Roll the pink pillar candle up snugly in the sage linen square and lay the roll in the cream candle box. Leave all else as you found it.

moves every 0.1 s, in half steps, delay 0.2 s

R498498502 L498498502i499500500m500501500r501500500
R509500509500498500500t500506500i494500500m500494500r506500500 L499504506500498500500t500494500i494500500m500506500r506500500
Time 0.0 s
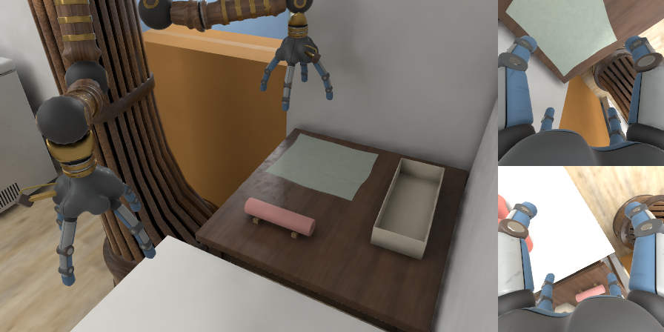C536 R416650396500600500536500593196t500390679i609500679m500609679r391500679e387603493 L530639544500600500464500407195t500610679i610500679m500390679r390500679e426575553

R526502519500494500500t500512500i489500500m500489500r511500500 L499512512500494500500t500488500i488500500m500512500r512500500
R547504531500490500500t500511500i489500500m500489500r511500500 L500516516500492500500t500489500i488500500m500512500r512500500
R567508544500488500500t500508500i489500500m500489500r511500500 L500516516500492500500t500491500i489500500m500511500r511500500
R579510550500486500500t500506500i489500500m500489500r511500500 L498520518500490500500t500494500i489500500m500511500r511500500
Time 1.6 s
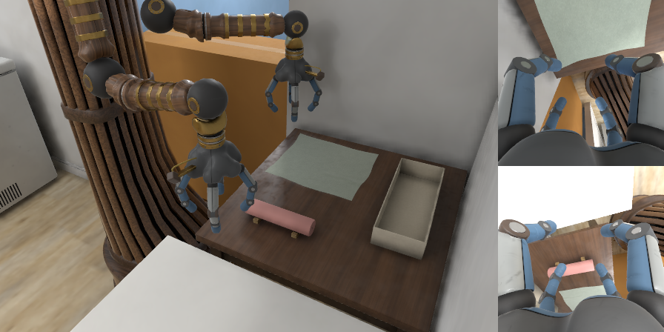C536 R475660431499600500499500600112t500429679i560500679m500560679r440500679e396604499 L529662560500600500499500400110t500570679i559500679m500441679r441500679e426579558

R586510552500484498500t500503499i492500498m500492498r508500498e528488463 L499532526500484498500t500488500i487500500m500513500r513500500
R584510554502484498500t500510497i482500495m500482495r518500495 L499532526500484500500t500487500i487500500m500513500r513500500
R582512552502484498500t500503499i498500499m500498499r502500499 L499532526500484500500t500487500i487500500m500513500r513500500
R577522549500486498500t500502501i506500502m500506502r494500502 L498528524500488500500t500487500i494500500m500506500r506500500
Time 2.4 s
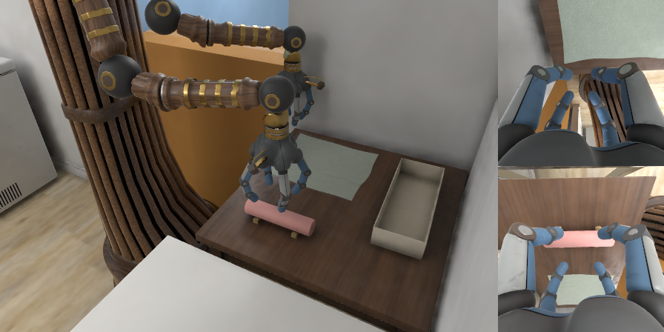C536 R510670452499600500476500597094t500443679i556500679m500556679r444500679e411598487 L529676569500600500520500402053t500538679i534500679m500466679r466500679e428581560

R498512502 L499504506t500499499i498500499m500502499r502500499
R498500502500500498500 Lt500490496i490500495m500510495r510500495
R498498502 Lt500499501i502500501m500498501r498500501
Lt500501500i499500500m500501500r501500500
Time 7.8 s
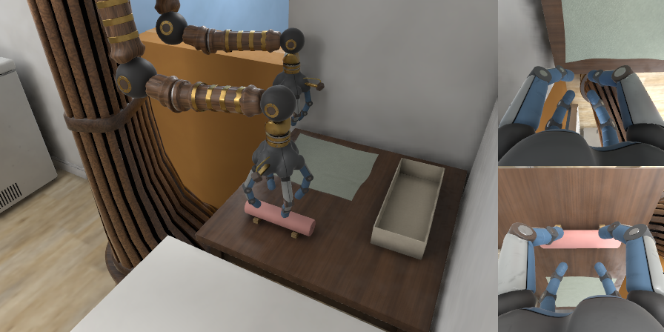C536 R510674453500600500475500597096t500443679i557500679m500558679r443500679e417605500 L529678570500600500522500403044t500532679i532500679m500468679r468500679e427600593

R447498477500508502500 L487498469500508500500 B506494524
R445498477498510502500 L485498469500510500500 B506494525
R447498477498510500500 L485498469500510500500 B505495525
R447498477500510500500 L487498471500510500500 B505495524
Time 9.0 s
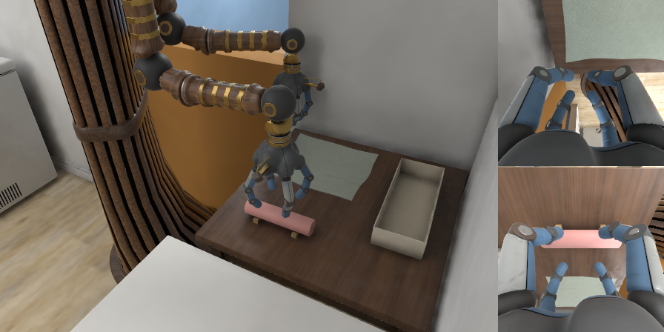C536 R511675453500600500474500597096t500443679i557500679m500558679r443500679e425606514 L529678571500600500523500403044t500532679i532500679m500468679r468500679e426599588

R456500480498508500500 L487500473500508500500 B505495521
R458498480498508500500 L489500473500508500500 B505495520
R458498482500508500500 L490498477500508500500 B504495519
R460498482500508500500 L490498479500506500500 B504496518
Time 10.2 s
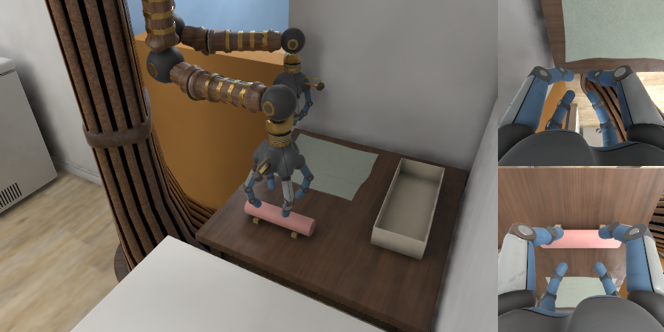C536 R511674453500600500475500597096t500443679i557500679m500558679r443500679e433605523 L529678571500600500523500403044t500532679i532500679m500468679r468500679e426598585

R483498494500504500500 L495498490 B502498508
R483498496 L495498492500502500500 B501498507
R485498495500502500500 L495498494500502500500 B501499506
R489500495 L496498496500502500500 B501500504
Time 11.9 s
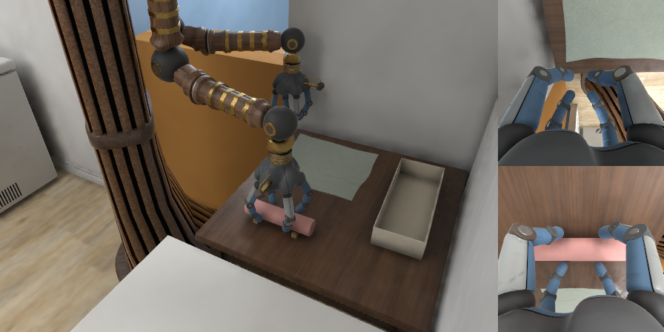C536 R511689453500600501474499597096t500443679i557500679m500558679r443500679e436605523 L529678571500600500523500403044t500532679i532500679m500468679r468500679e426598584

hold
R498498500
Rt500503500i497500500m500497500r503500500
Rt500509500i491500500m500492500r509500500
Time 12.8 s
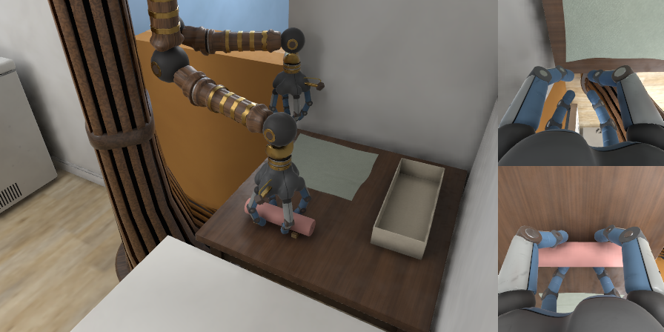C536 R511692453500600500474500597073t500455679i546500679m500547679r454500679e436605523 L529678571500600500523500403044t500532679i532500679m500468679r468500679e426598584

Rt500505498i495501497m501495497r506498497
Rt500511497i492503495m502493496r509498495
Ri490503496m502490496r510497496
Rr510496496
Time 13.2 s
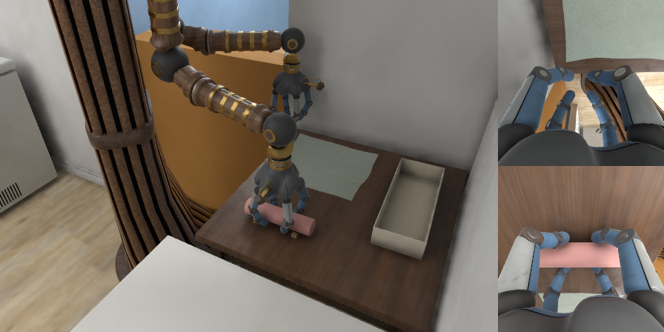C536 R511692453500600500474500597067t500457679i542498679m499543679r458501679e436605523 L529678571500600500523500403044t500532679i532500679m500468679r468500679e426598584

Rm503491497
hold
Rr510495496
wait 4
R498494502i491504497m504491497r510494496
hold
hold
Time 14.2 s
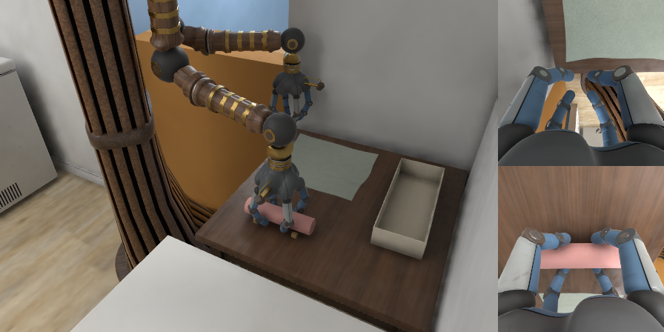C536 R511692453500600500474500597063t500459679i541499678m499542678r459502678e436605523 L529678571500600500523500403044t500532679i532500679m500468679r468500679e426598584

hold
R498476500i491504497r510493497
R498454500
R501438506500502500500e501498510
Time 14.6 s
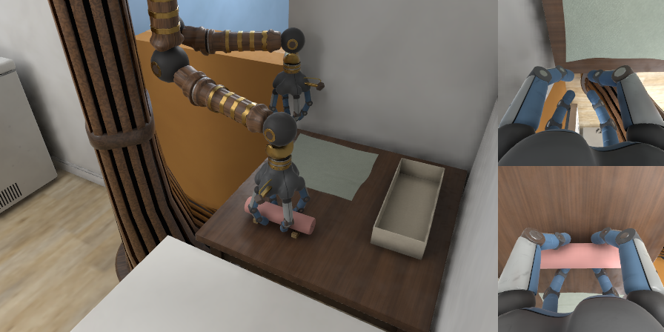C536 R511691453500600500474500597063t500459679i541499678m499542678r459501678e436605523 L529678571500600500523500403044t500532679i532500679m500468679r468500679e426598584

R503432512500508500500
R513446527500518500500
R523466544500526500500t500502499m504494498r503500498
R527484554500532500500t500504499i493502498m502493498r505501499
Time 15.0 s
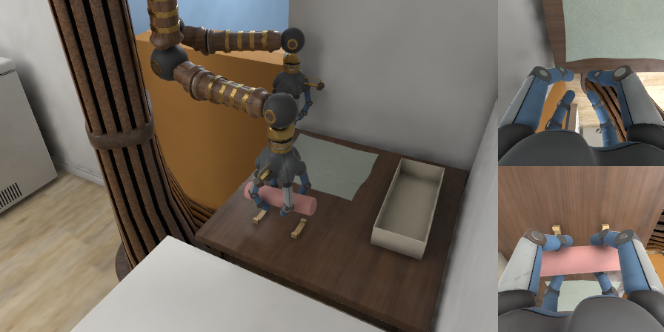C536 R512679455500600500479500598054t500465677i537500677m500537677r465496677e435604525 L529678571500600500523500403044t500532679i532500679m500468679r468500679e426598584

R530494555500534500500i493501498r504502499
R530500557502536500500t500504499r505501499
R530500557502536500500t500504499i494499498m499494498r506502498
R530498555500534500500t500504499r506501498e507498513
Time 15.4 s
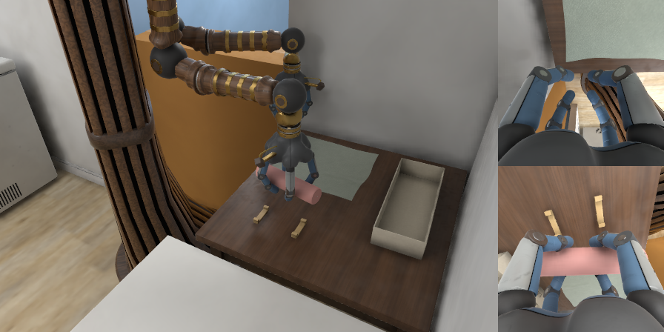C536 R519676466500600500503500600048t500467677i533501676m501534676r467498676e434604528 L529678571500600500523500403044t500532679i532500679m500468679r468500679e426598584

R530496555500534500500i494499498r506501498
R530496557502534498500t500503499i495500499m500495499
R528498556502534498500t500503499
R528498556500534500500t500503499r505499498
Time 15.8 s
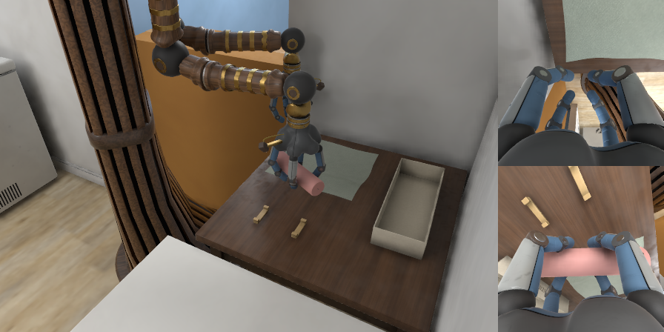C536 R526677479500600500530500595043t500469676i530500675m500531675r469501676e435603531 L529678571500600500523500403044t500532679i532500679m500468679r468500679e426598584

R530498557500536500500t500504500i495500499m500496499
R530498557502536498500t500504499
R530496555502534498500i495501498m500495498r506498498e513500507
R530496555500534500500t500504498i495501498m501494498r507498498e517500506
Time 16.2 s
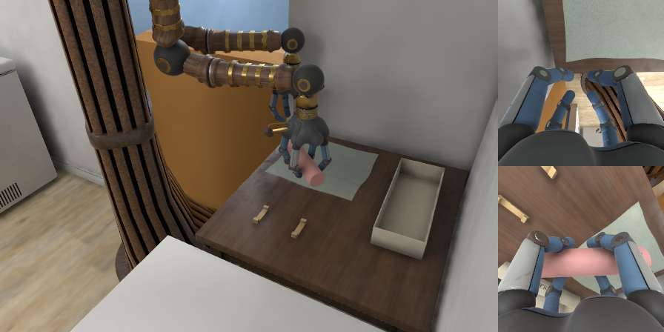C536 R532677491500600500554500584041t500470677i529499676m500530676r470501676e436603532 L529678571500600500523500403044t500532679i532500679m500468679r468500679e426598584

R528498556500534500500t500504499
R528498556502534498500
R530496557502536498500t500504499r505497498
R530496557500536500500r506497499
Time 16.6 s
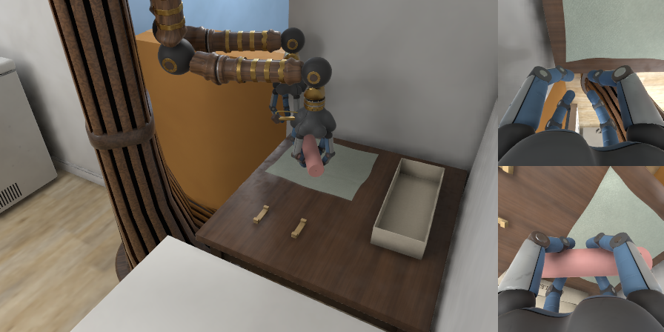C536 R539677503500600500574500567038t500471676i527499676m499528676r472502676e439603533 L529678571500600500523500403044t500532679i532500679m500468679r468500679e426598584

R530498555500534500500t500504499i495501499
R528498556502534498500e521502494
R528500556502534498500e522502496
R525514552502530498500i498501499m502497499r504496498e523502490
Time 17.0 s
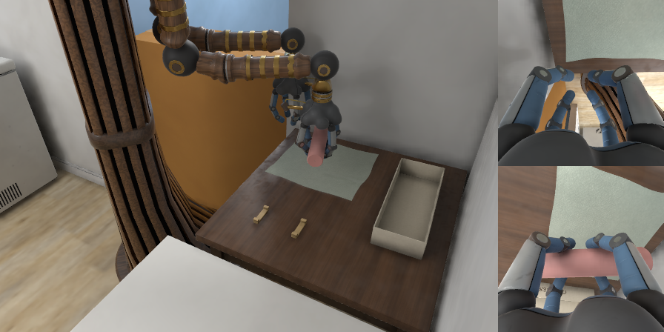C536 R546677515499600500589501545037t500472677i526499676m499528676r472502677e443603531 L529678571500600500523500403044t500532679i532500679m500468679r468500679e425598584

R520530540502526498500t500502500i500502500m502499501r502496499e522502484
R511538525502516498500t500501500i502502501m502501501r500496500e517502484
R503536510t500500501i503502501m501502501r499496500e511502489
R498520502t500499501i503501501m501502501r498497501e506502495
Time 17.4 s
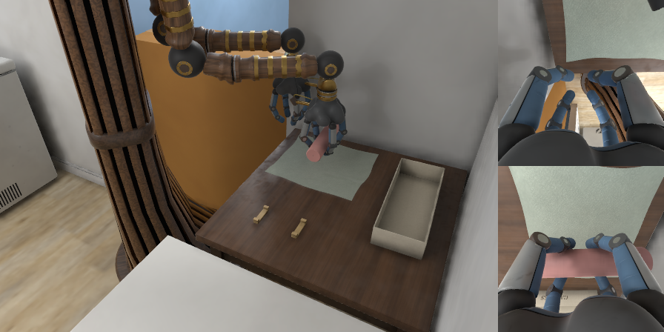C536 R552683525500600500597500524038t500472677i526500676m500529677r472502677e447604529 L529678571500600500523500403044t500532679i532500679m500468679r468500679e425598585

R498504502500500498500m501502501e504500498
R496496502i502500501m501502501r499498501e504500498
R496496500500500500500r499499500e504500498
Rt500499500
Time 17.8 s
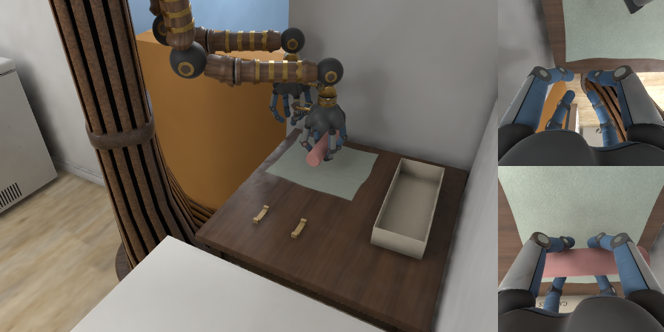C536 R552687526500600500597500523042t500470679i530500678m500531678r469500678e448604528 L529678571500600500523500403044t500532679i532500679m500468679r468500679e425598585

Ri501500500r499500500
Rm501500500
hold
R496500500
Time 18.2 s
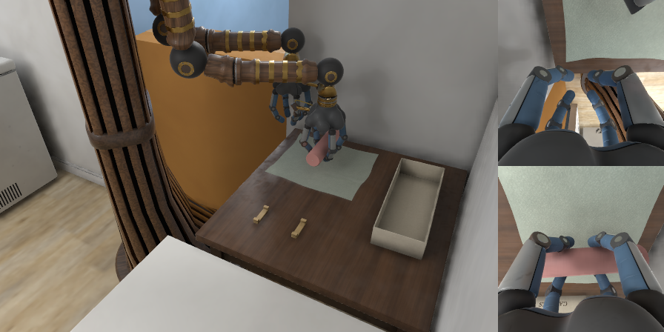C536 R552687525500600500597500523045t500469679i532500679m500533679r468500678e448604528 L529678571500600500523500403044t500532679i532500679m500468679r468500679e425598584

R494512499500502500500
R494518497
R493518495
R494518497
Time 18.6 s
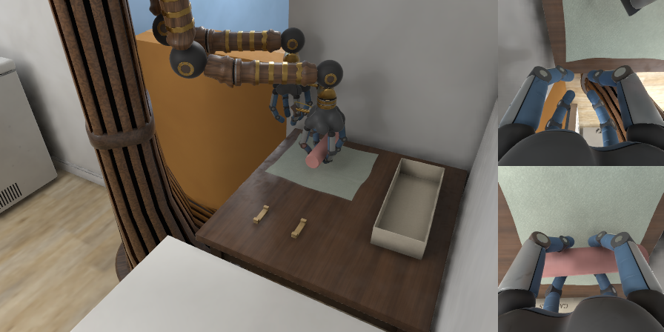C536 R552689525500600500597500523046t500469679i532500679m500533679r468501679e448604528 L529678571500600500523500403044t500532679i532500679m500468679r468500679e425598585

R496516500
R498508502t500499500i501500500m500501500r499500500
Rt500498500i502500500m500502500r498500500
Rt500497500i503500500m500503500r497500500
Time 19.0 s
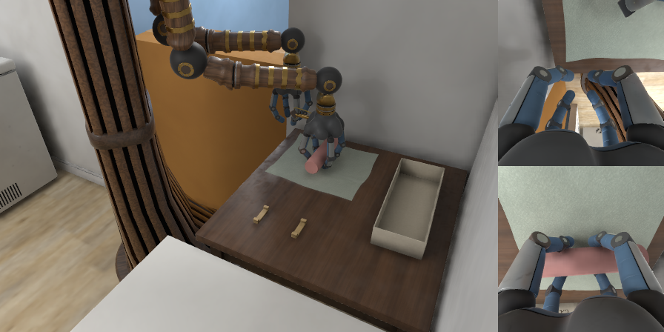C536 R551694524500600500597500523046t500468679i533500679m500533679r467501679e449604527 L529678571500600500523500403044t500532679i532500679m500468679r468500679e425598585

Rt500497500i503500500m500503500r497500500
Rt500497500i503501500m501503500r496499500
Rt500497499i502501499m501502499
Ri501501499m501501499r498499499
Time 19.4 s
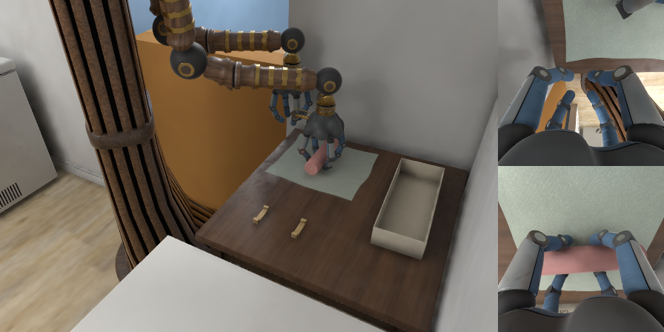C536 R551694525500600500597500523054t500465679i537499679m499538679r464501679e449604527 L529678571500600500523500403044t500532679i532500679m500468679r468500679e425598585

Rt500499500
Rt500496500i503501499m501503499r497499499
hold
Rt500494500i505501500m501505500r495498500
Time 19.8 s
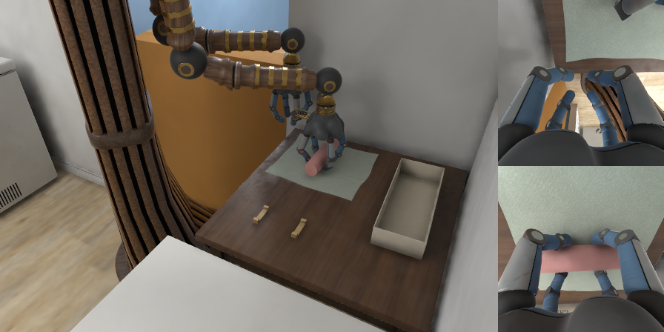C536 R551694525500600500597500523059t500461679i539499679m500540679r460501679e449604527 L529678571500600500523500403044t500532679i532500679m500468679r468500679e425598585

Ri504501500m501504500r496498500
Rt500496500i505501500m501505500r495498500
hold
Rt500498500i503501500r495499500
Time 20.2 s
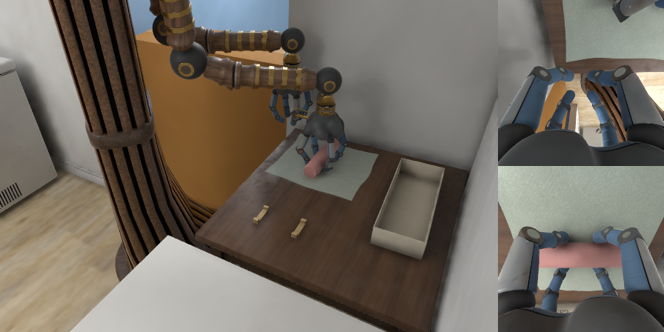C536 R551694524500600500597500523072t500455679i545500679m500545679r455500679e449604527 L529678571500600500523500403044t500532679i532500679m500468679r468500679e425598585

Rt500500499i499500500m500499500r500501500
Rt500498500i501500500m499501500r499501500
hold
R498496500t500493500i506499500m500506500r495500500
Rt500494500i506499500m500506500r494500500
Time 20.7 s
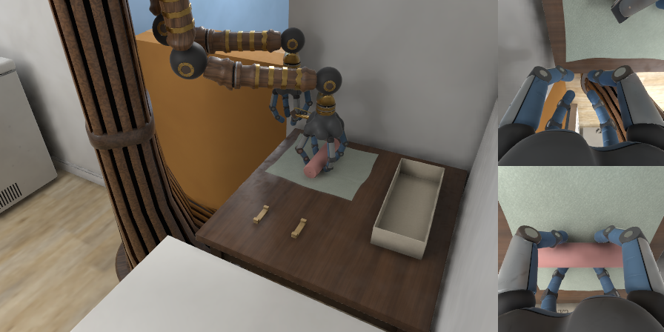C536 R551694525500600500597500523076t500453678i547501679m500548679r452500679e449604527 L529678571500600500523500403044t500532679i532500679m500468679r468500679e425598584

R496496500i505500500
hold
hold
hold
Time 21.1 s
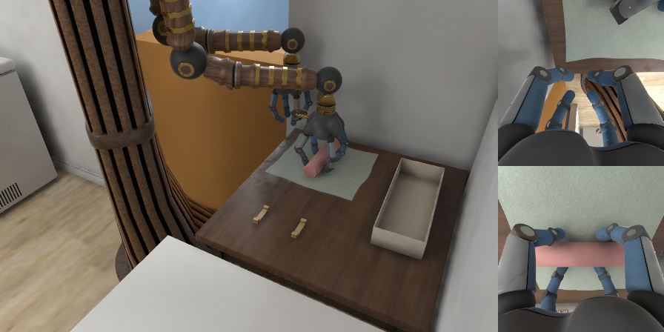C536 R551693524500600500597500522088t500446679i553500679m500554679r446500679e449604527 L529678571500600500523500403044t500532679i532500679m500468679r468500679e425598584

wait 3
R496500502
hold
hold
R498498500
R498494500
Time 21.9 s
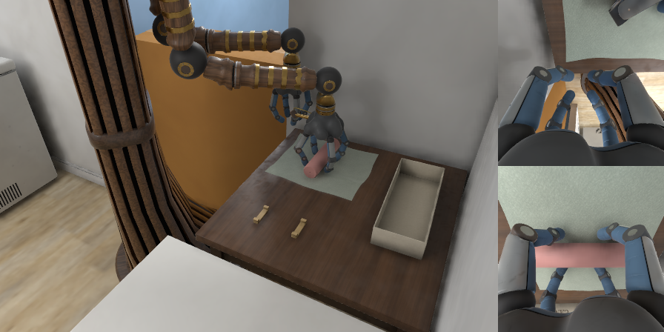C536 R551693525500600500597500523089t500446679i554500679m500554679r445500679e448604527 L529678571500600500523500403044t500532679i532500679m500468679r468500679e425598584

R498476500
R496454500t500502500i498500500m500497500r502500500
R496438502t500508500i492500500m500492500r508500500e496498517
R492432501t500512500i488500500m500488500r512500500e492496521
R466446499t500512500i488500500m500488500r512500500
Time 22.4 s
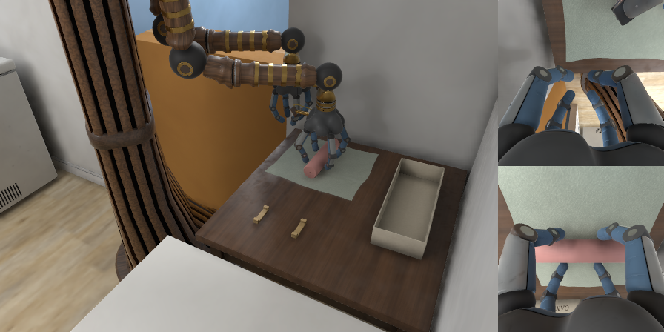C536 R551689524500600500597500523089t500446679i554500679m500554679r446500679e448604528 L529678571500600500523500403044t500532679i532500679m500468679r468500679e425598584

R433468497t500512500i488500500m500488500r512500500
R409488495t500511500i488500500m500488500r512500500
R407498493t500502499i497500499m500497499r503500499e433472571
R439502496t500505498i492500497m500492497r508500497 Le503506514
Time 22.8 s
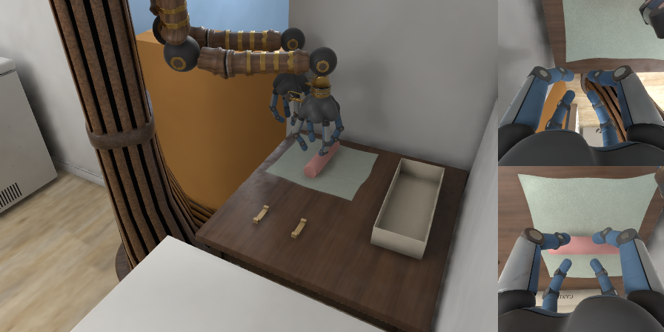C536 R544678524500600501597499523061t500461679i541500679m500540679r459500679e441601539 L529678571500600500523500403044t500532679i532500679m500468679r468500679e426598584

R478502498t500502500i497500500m500497500r504500500 Le505510530
Rt500502500i497500500m500497500r503500500 Le505510534
R500500500t500503499i495500498m500495498r505500498 Le505508532
Rt500499501i501500501m500501501r499500501 Le507508529
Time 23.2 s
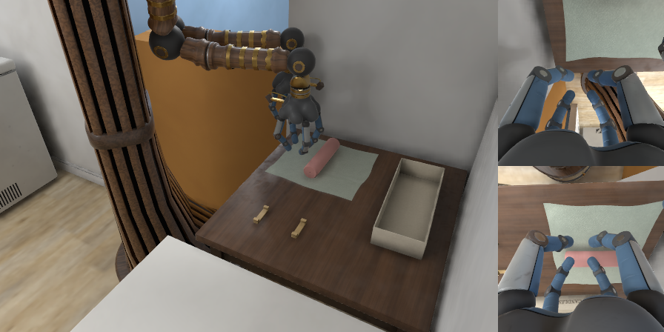C536 R531678523501600501597499523045t500468678i532500677m500532677r468500677e431597549 L528678571500600500523500403044t500532679i532500679m500468679r468500679e426599588

Rt500502500i497500500m500497500r503500500 Le507506527
R470498499t500499501i502500502m500502502r498500502 L505502491e513500511
R431500495t500502499i498500499m500498499r502500499 L520508482e526490483
R413510495t500499501i502500501m500502501r498500501 L531516473e536482458
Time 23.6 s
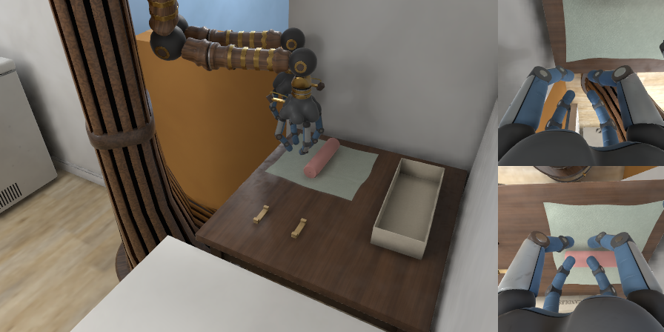C536 R532678523500600500597500523043t500468678i531500678m500531678r469500678e431597549 L529678571500600500523500403044t500532679i532500679m500468679r468500679e427601594

R417520494498498500500 L539522466e544476455
R441536496 L533532471e542482476
R472550499 L520544482e531490493
R490554501 L508550495e518496498
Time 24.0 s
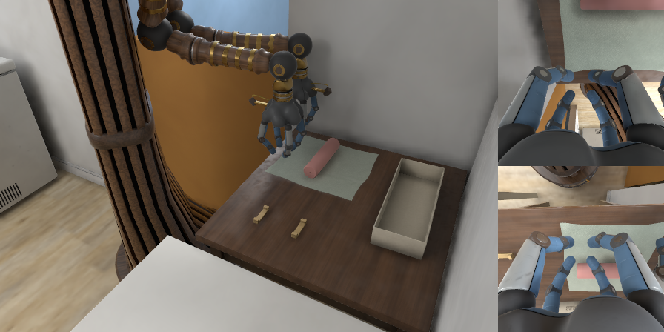C536 R516680521500600500597499523043t500468679i531500679m500531679r469500678e419592556 L535682565499600500523500403044t500532679i532500679m500468679r468500679e435598588

R496546500 L502542500e510496499
R496534500 L498530500
R496524500 L496522500
R496514500 L496512500
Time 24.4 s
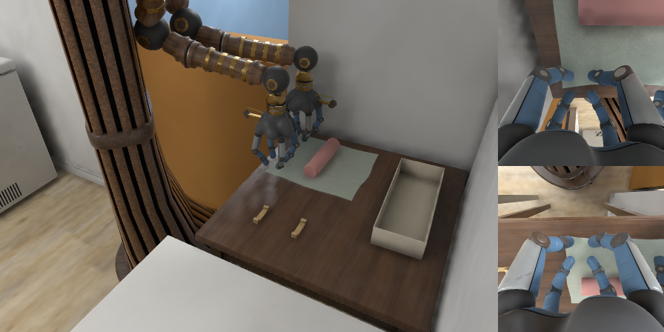C536 R512691521500600500597500523044t500468679i532500679m500532679r468500679e418592556 L539691563499600500523501403044t500532679i532500679m500468679r468500679e440596586

L496504500
hold
hold
R498502502
